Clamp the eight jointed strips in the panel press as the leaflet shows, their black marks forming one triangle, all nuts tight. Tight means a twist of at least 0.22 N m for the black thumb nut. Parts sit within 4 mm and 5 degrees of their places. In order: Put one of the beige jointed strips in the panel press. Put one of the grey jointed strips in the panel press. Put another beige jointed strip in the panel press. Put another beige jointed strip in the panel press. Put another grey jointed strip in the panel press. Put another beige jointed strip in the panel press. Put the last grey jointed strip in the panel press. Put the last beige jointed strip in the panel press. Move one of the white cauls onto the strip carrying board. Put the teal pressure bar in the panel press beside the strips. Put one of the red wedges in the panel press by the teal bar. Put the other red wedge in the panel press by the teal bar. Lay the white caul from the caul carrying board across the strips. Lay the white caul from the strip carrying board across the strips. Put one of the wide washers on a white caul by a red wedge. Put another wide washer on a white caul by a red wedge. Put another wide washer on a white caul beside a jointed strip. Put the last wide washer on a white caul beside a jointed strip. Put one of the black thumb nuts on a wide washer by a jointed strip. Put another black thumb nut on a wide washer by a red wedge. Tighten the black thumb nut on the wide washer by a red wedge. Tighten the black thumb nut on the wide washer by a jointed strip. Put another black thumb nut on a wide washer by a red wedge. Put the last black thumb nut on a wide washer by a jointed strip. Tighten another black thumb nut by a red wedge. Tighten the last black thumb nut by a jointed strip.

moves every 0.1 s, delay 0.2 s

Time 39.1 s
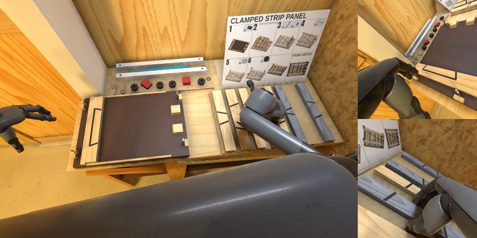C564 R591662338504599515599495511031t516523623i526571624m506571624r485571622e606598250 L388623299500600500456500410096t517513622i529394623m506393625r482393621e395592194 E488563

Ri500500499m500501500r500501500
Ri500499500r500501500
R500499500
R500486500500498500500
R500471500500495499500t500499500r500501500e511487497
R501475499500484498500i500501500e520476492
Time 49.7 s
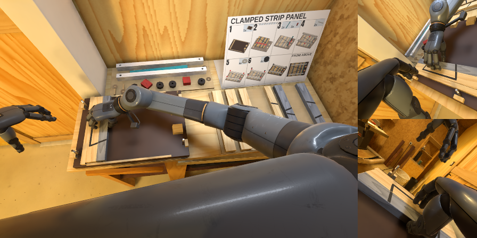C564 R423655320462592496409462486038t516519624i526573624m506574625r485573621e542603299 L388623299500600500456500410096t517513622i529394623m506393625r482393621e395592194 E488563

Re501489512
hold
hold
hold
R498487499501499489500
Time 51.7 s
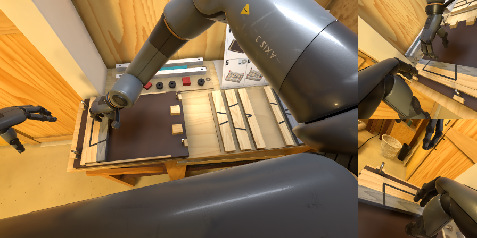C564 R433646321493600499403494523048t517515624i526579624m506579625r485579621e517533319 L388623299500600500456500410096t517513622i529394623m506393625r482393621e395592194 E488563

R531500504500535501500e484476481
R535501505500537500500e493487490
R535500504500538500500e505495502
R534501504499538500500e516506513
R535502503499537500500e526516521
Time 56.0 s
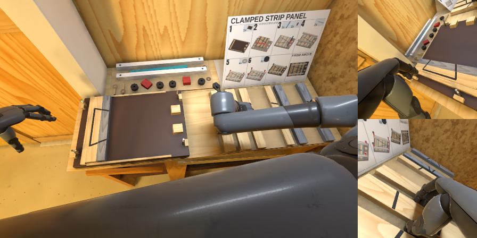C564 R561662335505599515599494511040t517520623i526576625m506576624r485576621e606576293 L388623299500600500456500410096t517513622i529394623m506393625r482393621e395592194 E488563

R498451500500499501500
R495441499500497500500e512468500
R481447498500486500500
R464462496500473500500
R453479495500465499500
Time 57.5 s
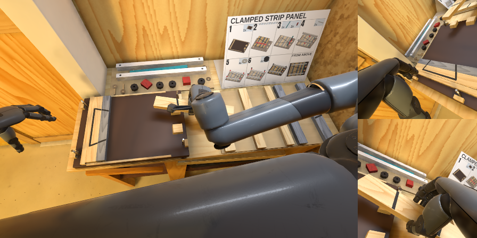C564 R508633328487599507508494600040t517520623i526576625m506576624r485575621e600565304 L388623299500600500456500410096t517513622i529394623m506393625r482393621e395592194 E488563

R448499496500461501500e477491520
R448499496499461501500e474488522
R448499496499461501500e468487523
R447499496500461501500e461482525
R447498496500462501500e452474526
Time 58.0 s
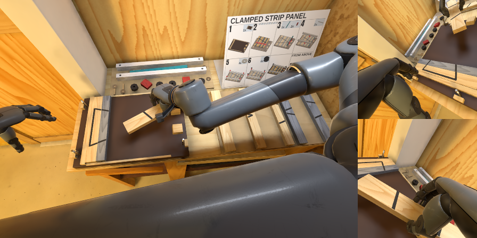C564 R480633325486599495440496580039t517520623i526576625m506576624r485575621e589562314 L388623299500600500456500410096t517513622i529394623m506393625r482393621e395592194 E488563

R449498496499463501500e442464524
R450499496499464501500e427448519 Le499498500
R453508496499467501500e410443508
R458522497500472501500e399453492
R468530500501479501500e413480483
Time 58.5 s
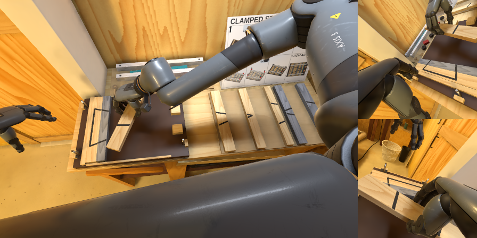C564 R453634322493599486402496520040t517520623i526576625m506576624r485575621e559545327 L388623299500600500456500410096t517513622i529394623m506393625r482393621e395592194 E488563

R484534501501488500500e451511488
R497531501e484524497
R502517501
hold
hold
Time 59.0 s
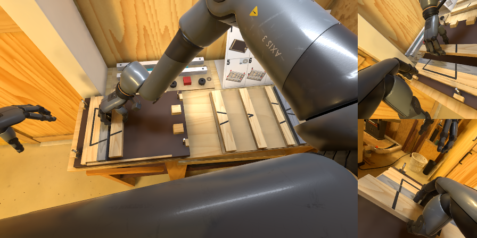C564 R441650321498599484401496488039t517520623i526576625m506576624r485575621e525538322 L389623299501600500456500410096t517513622i529394623m506393625r482393621e396592194 E488563

R499500499
R499503499
R501509499499500501500
R502514498
R502515499
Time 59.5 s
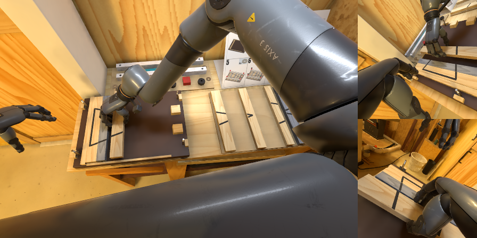C564 R440652321497599484401495488039t517520623i526576625m506576624r485575621e525540323 L389623299500600500456500410096t517513622i529394623m506393625r482393621e395592194 E488563

R500512500t500509498i500495499m500498499r500499500
R500506499t500502500i500499500m500499500r500499500
R500501499t500499500i500501500m500501500r500501500
Rt500499500i500502500m500502500r500502500
Rt500499500i500502500m500503500r500503500
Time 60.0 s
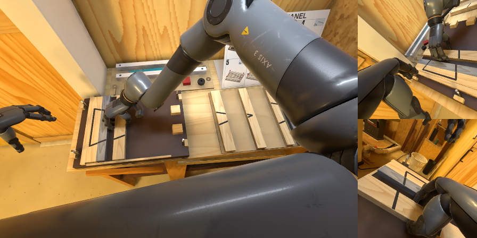C564 R440658321496599483401494488041t517519623i526576625m506576624r485576621e524546322 L388623299500600500456500410096t517513622i529394623m506393625r482393621e395592194 E488563

R500500500t500498500i500503500m500503500r500503500
Rt500497500
Rt500497500m500501500
R501499499499500503500
R503497500499500510500
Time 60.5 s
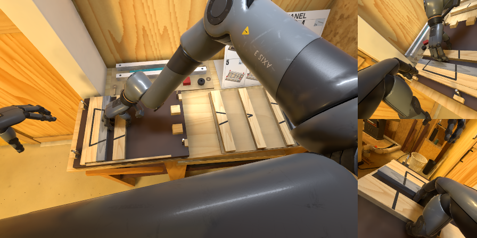C564 R440658321496599483401494488047t517516624i526579625m506580624r485579621e524546322 L388623299500600500456500410096t517513622i529394623m506393625r482393621e395592194 E488563

R505495501498500517500
R506495502498500521500
R502496501498500519500
R490498499499500511500
R480499498
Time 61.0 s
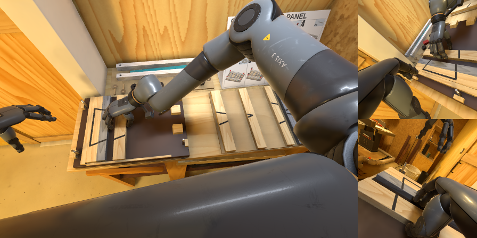C564 R441656320475595481405472488049t517515624i527580625m506580624r485579621e541558325 L388623299500600500456500410096t517513622i529394623m506393625r482393621e395592194 E488563

R480499497
R486499498
hold
hold
R501500500
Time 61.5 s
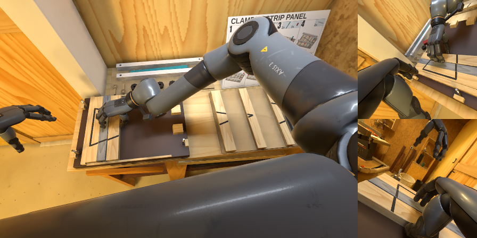C564 R434655320466592480408463488050t517514624i527580625m506580624r485579621e540564324 L389623299500600500456500410096t517513622i529394623m506393625r482393621e396592194 E488563

hold
hold
R499500500
hold
R500500500
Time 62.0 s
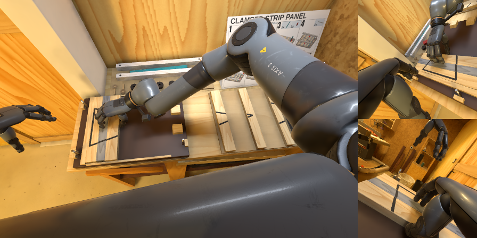C564 R433655320466592480408463489050t517514624i527580625m506580624r485579621e539564324 L388623299500600500456500410096t517513622i529394623m506393625r482393621e395592194 E488563

hold
hold
hold
Re504506499
Re508513498
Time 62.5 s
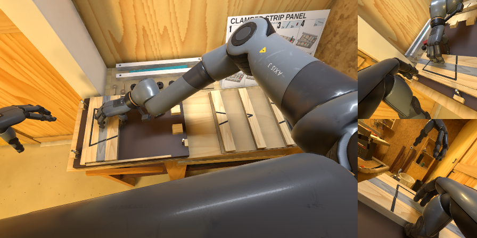C564 R433655320466592480408463489050t517513624i527580625m506580624r485579621e539564324 L388623299500600500456500410096t517513622i529394623m506393625r482393621e395592194 E488563

Rt500502500e511517496
Re511518495
Re508516495
R501501499e507515495
Re506515495
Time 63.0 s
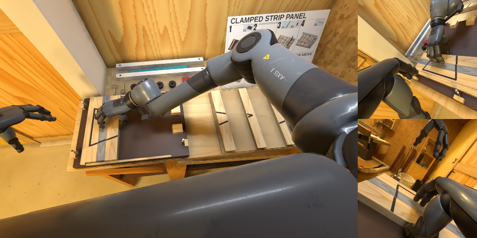C564 R433655320466592480408463489050t517513624i527580625m506580624r485579621e543570322 L388623299500600500456500410096t517513622i529394623m506393625r482393621e395592194 E488563

Re506515494
R500501500t500502500e505516493
Re505516492
Re505516492
R501500500e504516492
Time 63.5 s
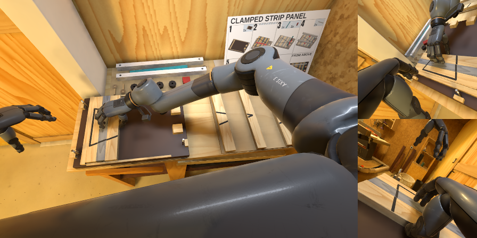C564 R433655320466592480408463489050t517514624i527580625m506580624r485579621e547578319 L388623299500600500456500410096t517513622i529394623m506393625r482393621e395592194 E488563

Re504517490
R500501499499500500500e503518489
Re502518488
Rt500500499e502518487
R501500500e501519485
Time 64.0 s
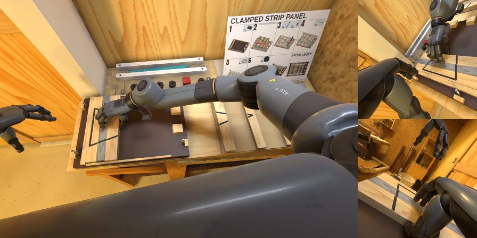C564 R433655320465592480408463489049t517515624i527580625m506580624r485579621e549587314 L388623299500600500456500410096t517513622i529394623m506393625r482393621e395592194 E488563

R501501500e500519483
R501501499500500499500t500499500e498519482
Re497520481
Rt500499501e496517483
R500501500
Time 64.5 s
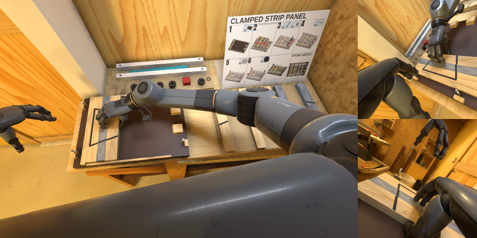C564 R433655320465592480408463489049t517515623i527580625m506580624r485579621e549597306 L388623299500600500456500410096t517513622i529394623m506393625r482393621e395592194 E488563

hold
hold
R499491500505500492500
R499480499510501484500
R507475501512501481500
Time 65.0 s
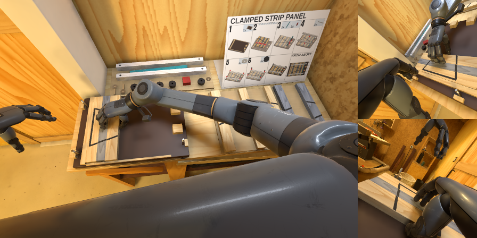C564 R433655320466592480408463489049t517514624i527580625m506580624r485579621e548602301 L388623299500600500456500410096t517513622i529394623m506393625r482393621e395592194 E488563

R521479503511502481500t500503500i500497500m500498500r500497500
R542487505507502488500t500505500i500495500m500495500r500495500
R560496506
R569501506t500504500i500496500m500495500r500496500
R570502506t500504499m500499500
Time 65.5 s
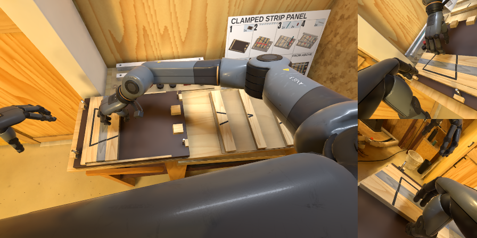C564 R443646321493600498401493488045t517516624i526578625m506578624r485577621e555580319 L389623299501600500456500410096t517513622i529394623m506393625r482393621e396592194 E488563

R569503506t500501500i500498500m500499500
R568503506t500504499i500497499m500499500
R567503506t500499500i500499500
R568503507
R569503507
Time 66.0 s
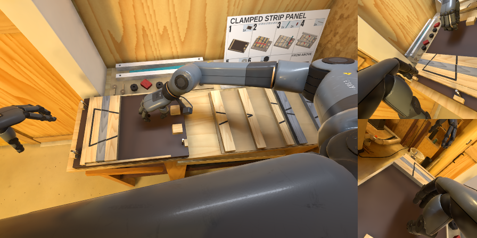C564 R476647324493600499401493488037t517521623i526573625m506574624r485573621e587576310 L388623299500600500456500410096t517513622i529394623m506393625r482393621e395592194 E488563

R569503507
R569503507
R568503507
R568504507
R569504507
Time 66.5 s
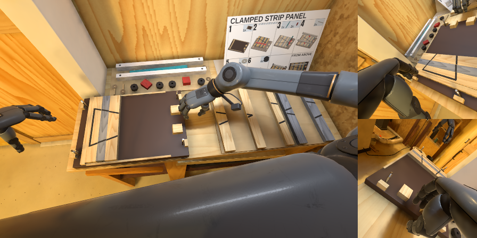C564 R516648329494600498401494488036t517520623i526573625m506573624r485573621e609568292 L388623299500600500456500410096t517513622i529394623m506393625r482393621e395592194 E488563

R569503507
R569503507
R569503508500501500500
R568503508
R568503507
